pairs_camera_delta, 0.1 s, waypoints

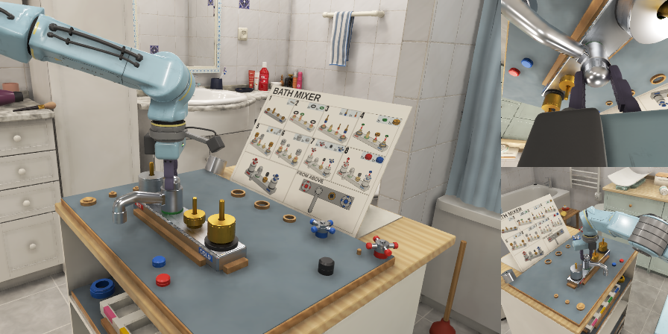R -156 30 757, -4 95 31, -2 -31 95, 33. Base. Camera 1179, 4 -95 -30

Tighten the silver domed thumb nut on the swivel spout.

position x=+1 y=+0 z=-1 rotation rx=+0.0 ry=+0.1 rz=+0.1 grip=-32 | base forward=+1 left=+0 turn_left=+0.0
